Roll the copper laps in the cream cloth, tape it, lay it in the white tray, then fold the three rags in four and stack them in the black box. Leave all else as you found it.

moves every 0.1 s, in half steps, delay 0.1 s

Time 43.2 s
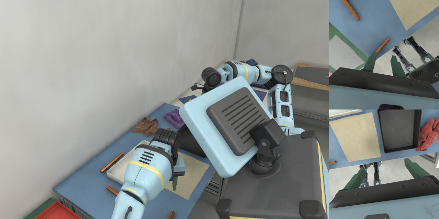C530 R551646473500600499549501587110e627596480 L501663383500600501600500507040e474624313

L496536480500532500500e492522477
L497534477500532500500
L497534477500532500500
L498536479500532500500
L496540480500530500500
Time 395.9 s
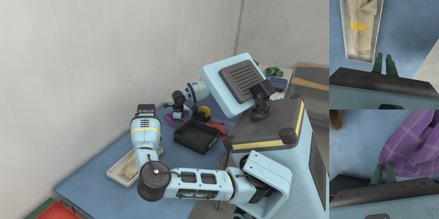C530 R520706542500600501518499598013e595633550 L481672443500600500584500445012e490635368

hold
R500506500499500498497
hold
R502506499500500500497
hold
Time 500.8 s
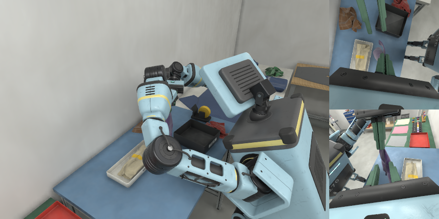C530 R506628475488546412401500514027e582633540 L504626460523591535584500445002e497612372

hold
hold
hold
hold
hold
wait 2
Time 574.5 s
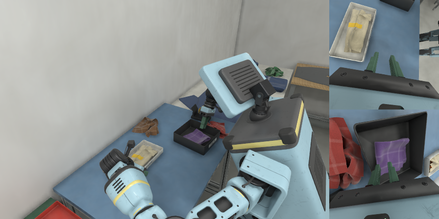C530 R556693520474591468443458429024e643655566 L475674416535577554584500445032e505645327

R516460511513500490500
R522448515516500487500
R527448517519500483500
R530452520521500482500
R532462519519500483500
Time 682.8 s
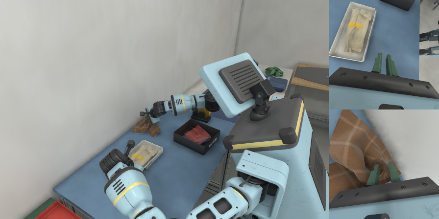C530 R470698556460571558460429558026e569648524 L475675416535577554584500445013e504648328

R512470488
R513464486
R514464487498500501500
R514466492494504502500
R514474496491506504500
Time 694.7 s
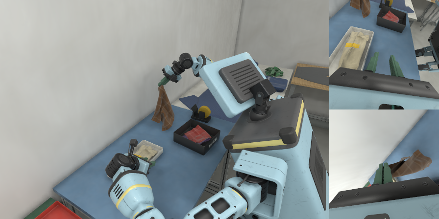C530 R492634549432573509570560538002e600626551 L483673430546555570584500445032e503651329

R519450457498506490500 L507498512505500496500
R520452455498506490500e491454473 L507498510507500495500
R520452455500506489500 L505498511507500497500
R519452453500506489500 L507498512506498498500
R519458453497508488500 L507498512505498496500
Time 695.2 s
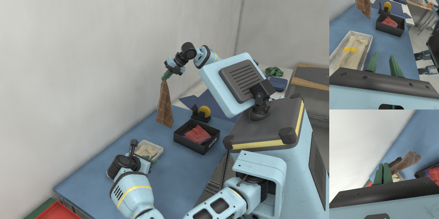C530 R498620537440579512577554533002e598614545 L485673433548550573584500445032e503653330

R519464453497508488500 L505500511507500495500
R518470451499508487500 L505498511507500495500
R518476451498508486500 L507498510505500496500
R516484447498508486500 L507498512506500498500
R516490445497510484500 L507498512507500497500
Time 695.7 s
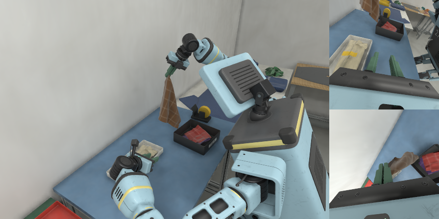C530 R503611524450585515585545526002e593605535 L487672436549544575584500446032e503654331

R516494447497512484500 L507500510507500495500
R518494446497510484500 L507500510507500495500
R516494447499510483500e483476455 L507498512505500496500
R516496447499510483500e482478453 L507498512506500498500
R515498448497510484500e481484456 L507498510507500497500
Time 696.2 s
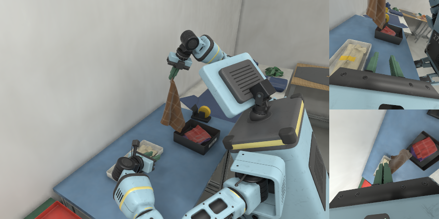C530 R508608509465592517593532517002e588599524 L488672439551538578584500446032e502655331

R511502454497510484500 L505498511507500495500
R508508457498510486500 L506498513505500496500
R507514460498508486500 L506500513505500496500
R506516463498508486500 L507498510507500495500
R504516463499508487500 L507498510507500495500
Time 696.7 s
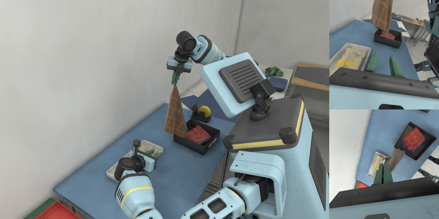C530 R511610496480596519598519507002e583597513 L490671443552531579584500445032e501657333

R504518463499508487500e488498466 L507498510506500498500
R504518463497508488500e493492464 L505498511506500498500
R503516466497508488500e493492464 L507498512505500496500
R504516468497508488500e491492465 L507498510507500495500
R503516471498508490500e492492466 L504500509
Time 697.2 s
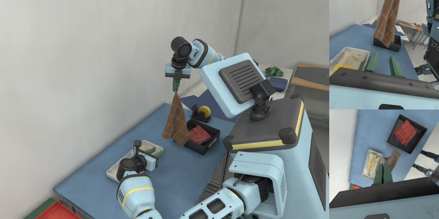C530 R512614486493598518600507499002e580596504 L492671446553525581584500445032e501659334

R502514475499506492500e494496470 L503500507504500498500e500516504
R502506484499504494500e495498478 L502498506e502518504
R501504493500502496500e496498486 L503500503502500499500e503512501
R500504496
hold
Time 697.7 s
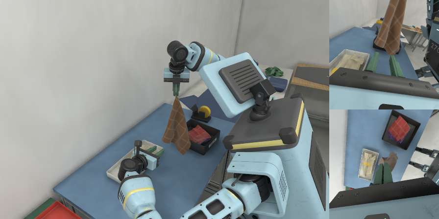C530 R513617481501598518600500494002e579595497 L493671447553521582584500445032e501662335

L500500500
hold
hold
hold
hold
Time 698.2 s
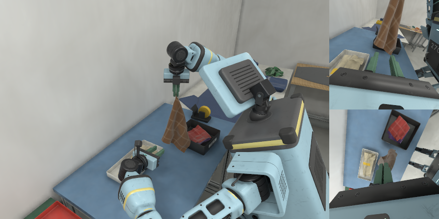C530 R513617481501598518600500494002e579595497 L493671447553521582584500445032e501662335

hold
hold
hold
hold
hold
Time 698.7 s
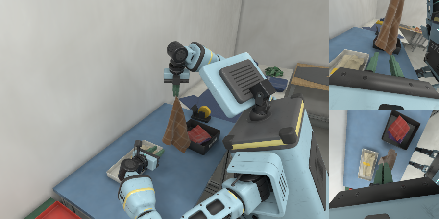C530 R513617481501598518600500494002e579595497 L493671447553521582584500445032e501662335

hold
hold
hold
hold
hold
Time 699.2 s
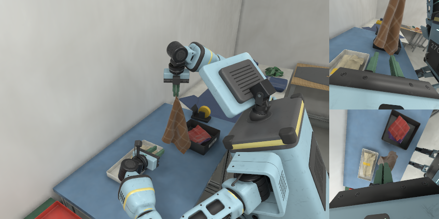C530 R513617481501598518600500494002e579595497 L493671447553521582584500445032e501662335

hold
hold
hold
hold
hold
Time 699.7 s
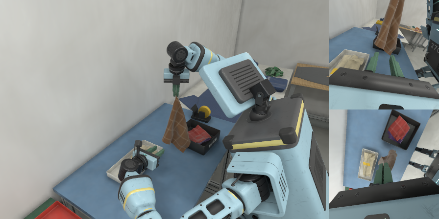C530 R513617481501598518600500494002e579595497 L493671447553521582584500445032e501662335

hold
hold
hold
hold
hold
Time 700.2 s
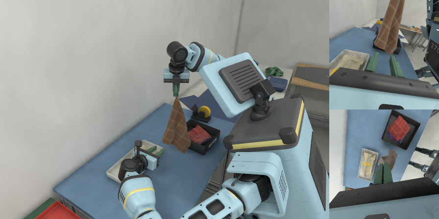C530 R513617481501598518600500494002e579595497 L493671447553521582584500445032e501662335

hold
hold
hold
hold
hold
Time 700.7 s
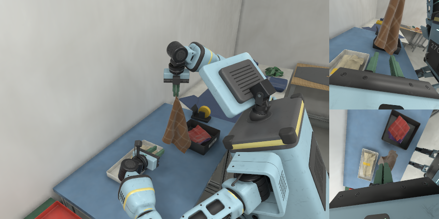C530 R513617481501598518600500494002e579595497 L493671447553521582584500445032e501662335

hold
hold
hold
hold
hold
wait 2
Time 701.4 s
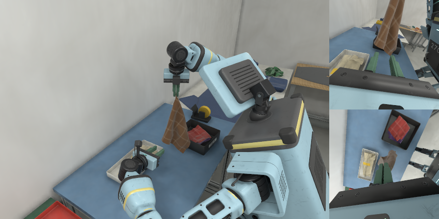C530 R513617481501598518600500494002e579595497 L493671447553521582584500445032e501662335

hold
hold
hold
hold
hold
R500498500500498500500
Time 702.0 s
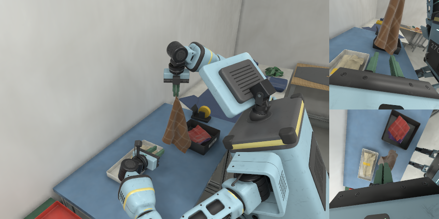C530 R513617481501598518600500494002e579595497 L493671447553521582584500445032e501662335

R500498500500494500500
R500498500500488500500
R501498502500482500500
R500498500500478500500
R500496500498472501500
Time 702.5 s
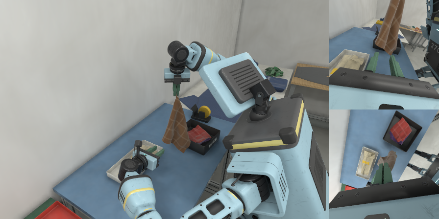C530 R513617481499598518600500505002e579595498 L493671447553521582584500445032e501662335

R500496500498468501500
R500494500500464500500
R500494500500464500500
R500494500500464500500
R500494500500464500500
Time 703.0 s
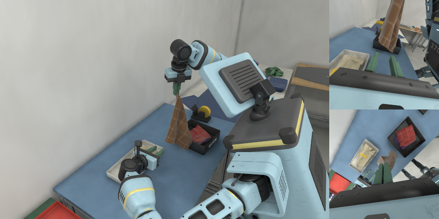C530 R513616481494599516593500536002e580594501 L493671447553521582584500445032e501662335

R500494500500464500500e508496508
R500494500500462500500
R500494500500462500500
R498496501500464500500
R499496503500464500500
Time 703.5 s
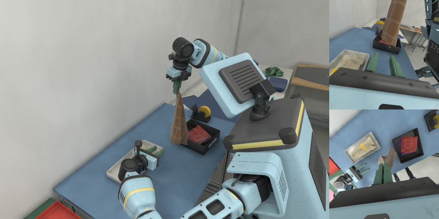C530 R513614481489599513575500566002e582594504 L493671447553521582584500445032e501662335

R500494500500464500500
R500494500500464500500
R500496500500464500500
R498498501498464501500e505500511
R498498501498464501500
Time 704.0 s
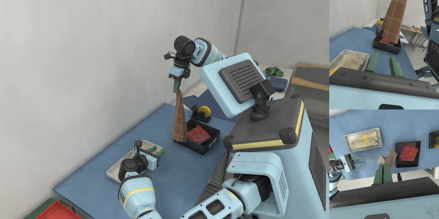C530 R513613481486599508548500588002e582595507 L493671447553521582584500445032e501662335

R500496500500464500500
R500498500500464500500
R500498500500464500500
R500500500500464500500
R500500500500464500500
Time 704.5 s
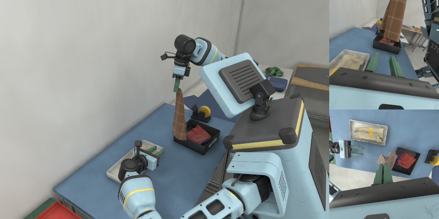C530 R513612481484599502515500599002e582596510 L493671447553521582584500445032e501662335

R500500500500464500500
R500500500501462502500
R499500503501464502500e500500504
R499500503500464500500
R500498500500464500500
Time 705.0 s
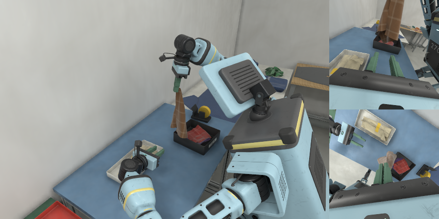C530 R512612481485599497480500598002e581598511 L493671447553521582584500445032e501662335

R499500498502464499500
R500500500502464499500
R500500500500464500500
R500500500500464500500
R498502501500462500500
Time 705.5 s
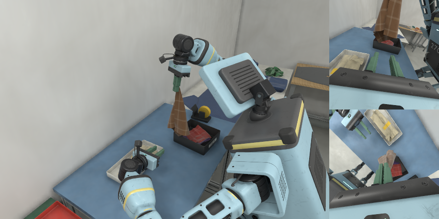C530 R512612481487599492448500585002e580600511 L493671447553521582584500445032e501662335

R498500501500464500500
R500500500500464500500
R500500500503464501500e498498494
R500500500503464501500
R500500500500464500500
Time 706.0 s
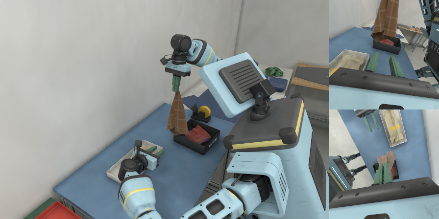C530 R512612481491599489422500563002e578601510 L493671447553521582584500445032e501662335

R498502501500462500500e498500490
R498500501500462500500
R500498500501464502500e503490486
R500500500501468502500
R500498500500470500500e504490483
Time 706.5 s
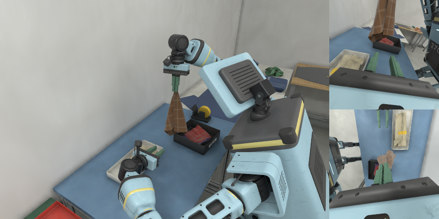C530 R512612481495599487405500532002e577600507 L493671447553521582584500445032e501662335

R500500500500474500500
R500500500501480502500e501492491
R500502500500486500500
R500500500502492499500
hold
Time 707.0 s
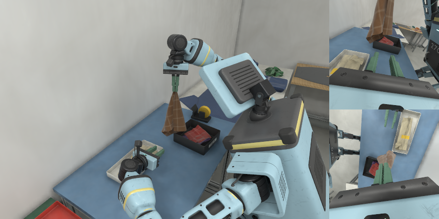C530 R512612481498599486401500513002e578599504 L493671447553521582584500445032e501662335

hold
hold
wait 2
R500500500500498500500 L502500506499500498492
R500500500500494500500e504494498 L503498512501502497500
R500500500500490500500e505492496 L505496522502504499500e492520523
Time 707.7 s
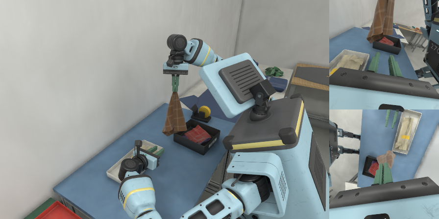C530 R512612481499599486401500512002e577599503 L493671448554521582584500445023e501662335

R500498500498488501500e501494493 L508496529504506498500e490532533
R500500500498484501500 L512496538503508497500e486534543
R500500500500482500500e499496487 L512494543503508497500e486532549
R500500500502482499500 L513492545506510498500e488532553
R500500500500482500500e502492484 L513492545506510498500e488526553
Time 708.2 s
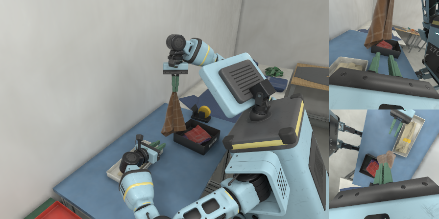C530 R512612481500599486400500498002e578597501 L496669458560517578580499440024e498670345

R500502500500482500500 L513494545503508497500e490524552
R500500500501482502500e502494484 L513492545505508496500e493526555
R500502500500484500500 L510494539505508496500e495520550
R500500500500486500500e500494485 L508494534504506498500
R500500500500490500500 L506496524502504499500
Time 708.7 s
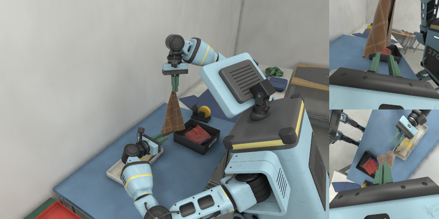C530 R512612481503599486402500482002e578596497 L499667469566511574574500433024e495676359

R500498500500494500500 L506500513
L501498506
hold
L500500500
hold
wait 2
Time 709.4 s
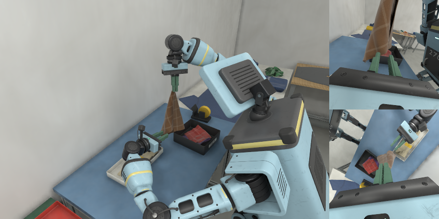C530 R512612481503599486402500478002e577596495 L499667472568511573573500432024e494677364

R500500500498500501500
R503500501496502500500
R503498503494504501500
R503498503489504500500
R506496504485506500500
R507496506482508499500e506506539
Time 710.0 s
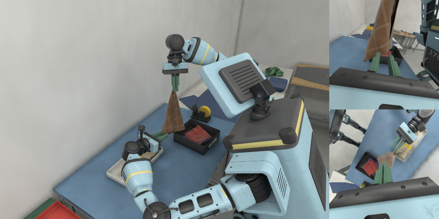C530 R513612482503598481402499480002e579595498 L499667472568511573573500432024e494677364

R507496506482510499500e506512543
R505498507480510500500e507510547
R505496507480510500500e508512544
R507494506480510500500e506514545
R507494506480508500500e506518543
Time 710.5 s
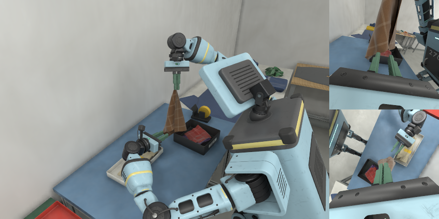C530 R514611483501593464401497490002e581598510 L499667472567511573573500432024e494677364

R507494506480508500500e505518541
R505496507480510498500
R505494507480510498500
R505494507480510500500
R507494506480510500500
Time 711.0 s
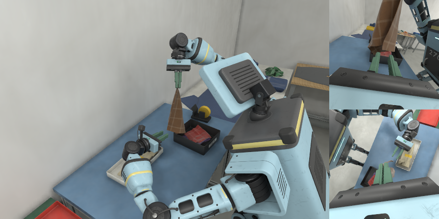C530 R516610485498585447400497499002e583602521 L499667472567511573573500432024e494677364

R506494508480510500500e510526539
R506494508480510500500e510528539
R506496508482510499500
R505494507482508499500
R504494505485508500500
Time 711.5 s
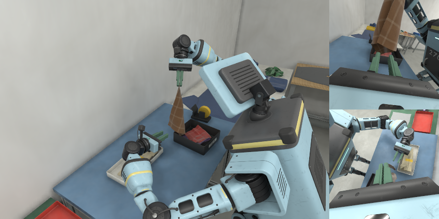C530 R517608487493574434400498509002e587608532 L499667472567511573573500432024e494677364

R502496506487506499500
R502498506491504499500e500520515
R501498502
R500500500498502501500
hold
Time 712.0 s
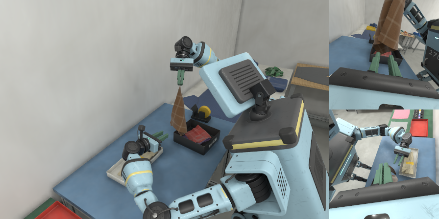C530 R518608488490567427401500514002e589612536 L499667472567511573573500432024e494677364

hold
hold
hold
hold
hold
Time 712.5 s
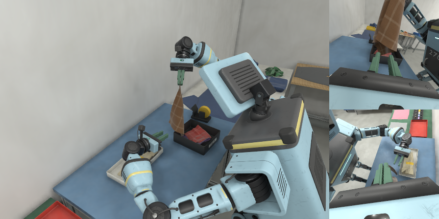C530 R518607488489567426401500514002e589613537 L499667472568511573573500432024e494677364

hold
hold
hold
hold
hold
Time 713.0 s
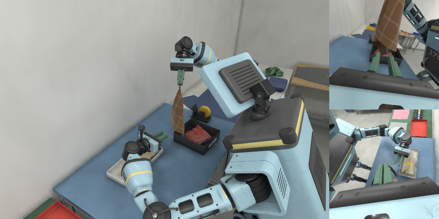C530 R518607488489567426401500514002e589613537 L499667472568511573573500432024e494677364

hold
hold
hold
hold
hold
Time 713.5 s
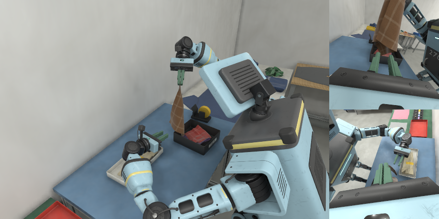C530 R518607488489567426401500514002e589613537 L499667472568511573573500432024e494677364

hold
hold
hold
hold
hold
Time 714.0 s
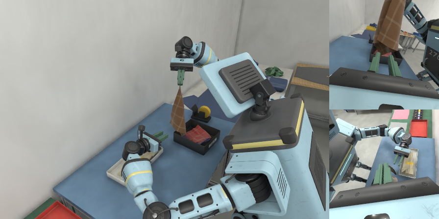C530 R518607488489567426401500514002e589613537 L499667472568511573573500432024e494677364

hold
hold
hold
hold
hold
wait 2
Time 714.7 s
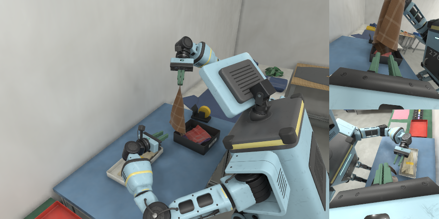C530 R518607488489567426401500514002e589613537 L499667472568511573573500432024e494677364

hold
hold
hold
hold
hold
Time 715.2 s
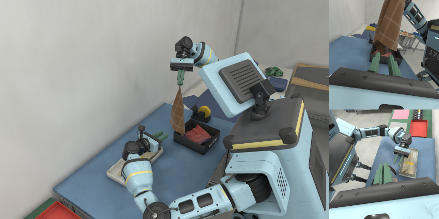C530 R518607488489567426401500514002e589613537 L499667472568511573573500432024e494677364

hold
R502500499500498500500 L502500499500502500500
R503500497500496500500 L501500497
R506500493500492500500 L502498495500504500500
R509502490500490500500 L504498489500506500500
R510502487500486500500 L505498487500506500500
